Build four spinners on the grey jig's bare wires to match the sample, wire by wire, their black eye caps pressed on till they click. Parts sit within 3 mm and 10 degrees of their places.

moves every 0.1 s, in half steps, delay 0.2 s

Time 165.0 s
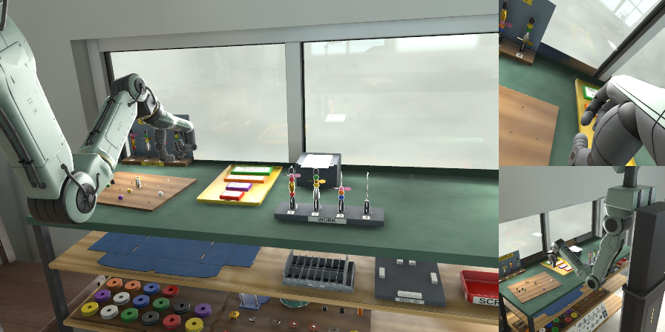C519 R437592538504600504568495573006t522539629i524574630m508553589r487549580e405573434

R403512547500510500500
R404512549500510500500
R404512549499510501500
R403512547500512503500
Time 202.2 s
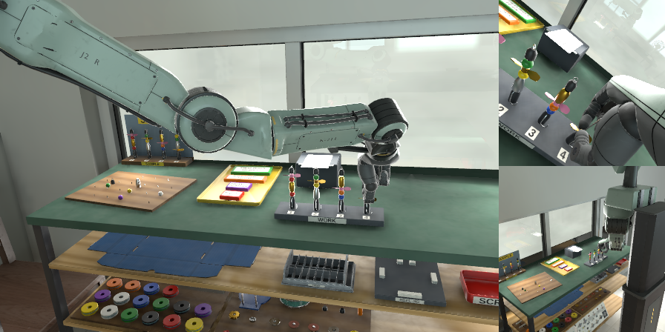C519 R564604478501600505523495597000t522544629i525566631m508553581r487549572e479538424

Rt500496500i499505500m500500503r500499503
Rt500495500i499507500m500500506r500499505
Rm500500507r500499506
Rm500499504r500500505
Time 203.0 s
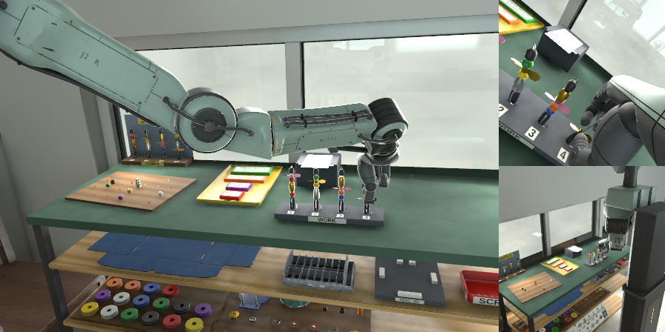C519 R564604478501600505523495597006t522538629i524574631m508552589r487549579e479538424

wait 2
R499480501
R499458501
R500434500
R499416501
R490420504
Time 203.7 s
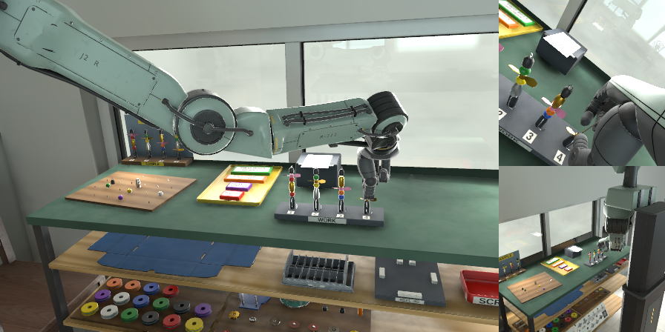C519 R564598478501600505523495597006t522538629i524574631m508552589r487549579e478539424

R475440511
R448462525
R423480537499498501500
R407492543
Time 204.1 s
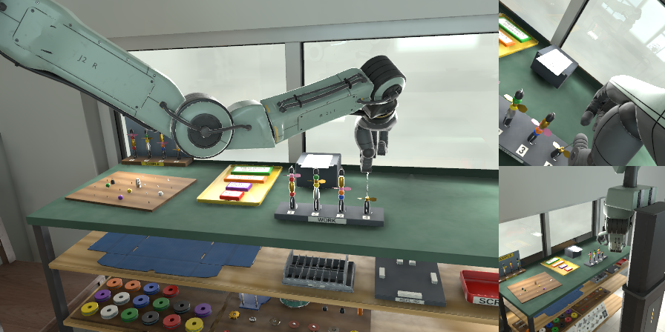C519 R560582480502600505524494597006t522538629i524574631m508552589r487549579e474544425

R401498546501498501500
R400502544500496503500
R401502546500496503500
R400502547
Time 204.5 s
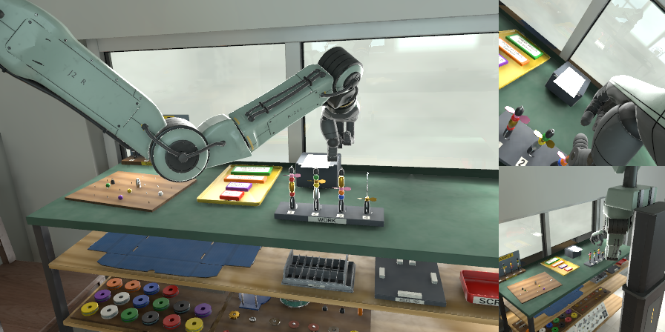C519 R540580490502600505522494597006t522538629i524574631m508552589r487549579e460556428

R400504547500498503500
R400506547
R401508546501496501500
R403510544
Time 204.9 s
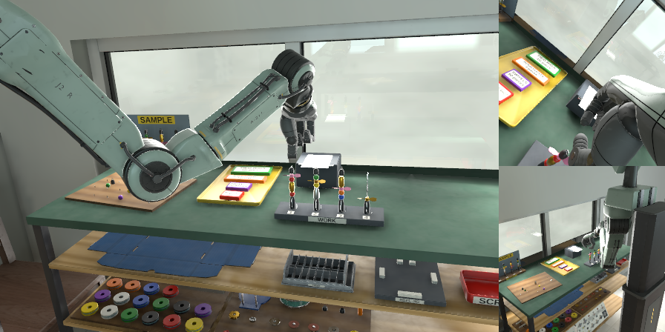C519 R518581500501600505521495598006t522538629i524574631m508552589r487549579e446564430

R403514544
R403516544499498501500
R403516544
R403518544501498501500
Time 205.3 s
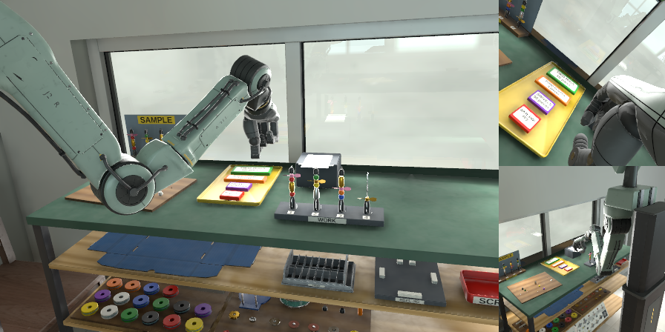C519 R496584510501600505520495598006t522538629i524574631m508552589r487549579e432569430

R403518544501496501500
R404518543
R404518543
R403518544501498501500
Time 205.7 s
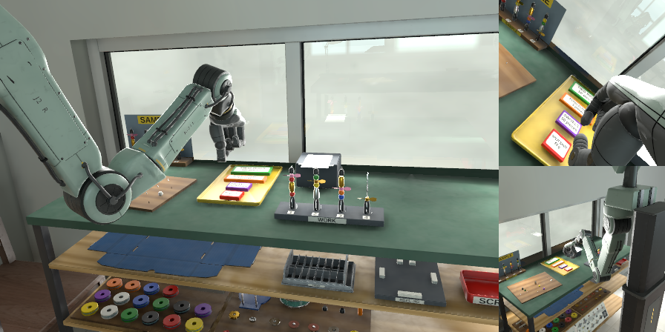C519 R474587520501600505518495598006t522538629i524574631m508552589r487549579e421572429

R403518544
R406518544501498501500
R404518543501496501500
R403518544
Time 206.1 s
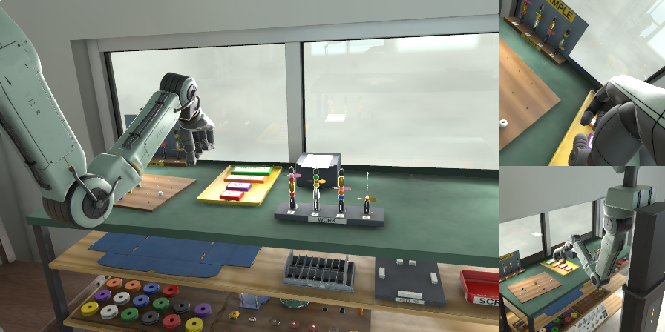C519 R452592530501600505517495598006t522538629i524574631m508552589r487549579e413574429

R403518544
R404516543501498499500
R404516543
R407520543501498501500
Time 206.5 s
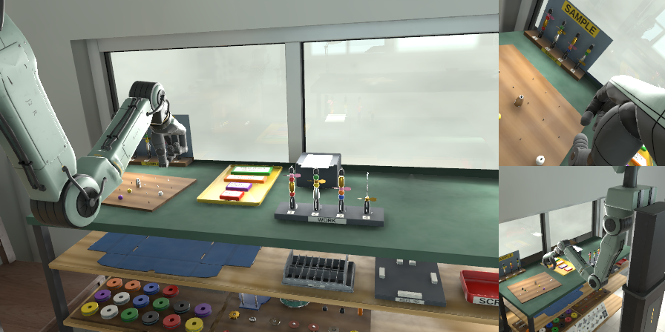C519 R427596541501600505515495599006t522538629i524574631m508552589r487549579e407574431

R414526539
R443530527501498501500
R472532511
R490522504
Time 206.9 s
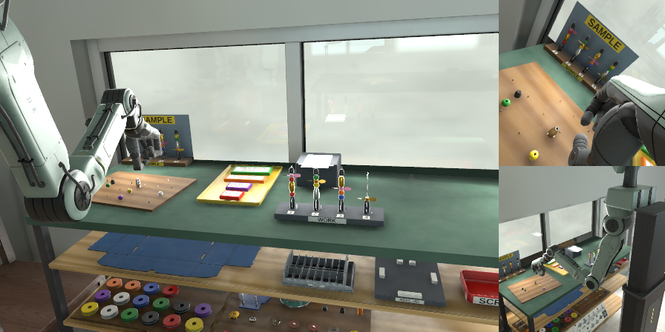C519 R410601549501600505514495599006t522538629i524574631m508552589r487549579e403573434

hold
hold
hold
R500520500
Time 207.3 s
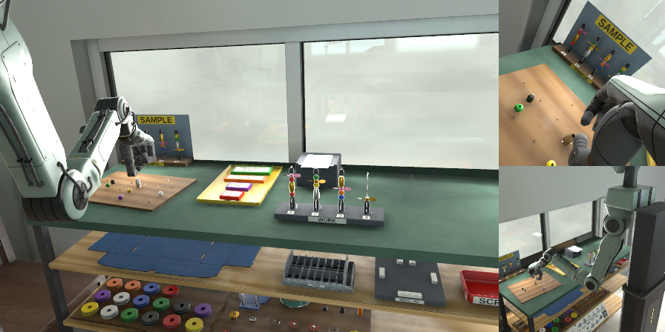C519 R408605550500600506514494599006t522538629i524574631m508552589r487549579e403573434

R497538500
R497538500
R500526500
R500514500
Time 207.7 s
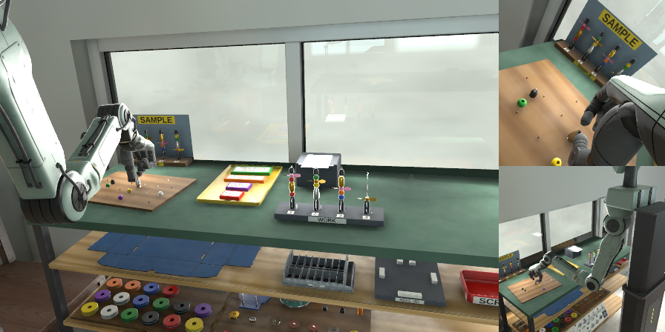C519 R408611550500600505513495599006t522538629i524574631m508552589r487549579e402574432

R500508500
hold
hold
Rt500502500i500498500
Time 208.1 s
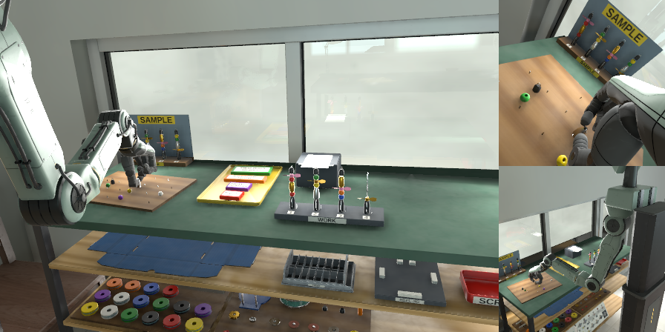C519 R408613550500600506513494599006t522538629i524574631m508552589r487549579e402574432

Rt500505500i500495500
hold
Rt500504500i501495500
Rt500499500i501495500
Rt500500499i500498499
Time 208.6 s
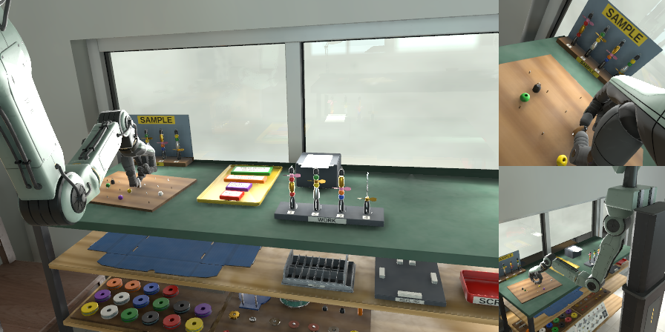C519 R408613550500600506513494599000t522542629i524570631m508552589r487549579e402574432

Rt500502497i500497497m500500497r500500497
Ri500498498m500500496r500500496
Rt501505498i501496498
Rm500500496r500500497
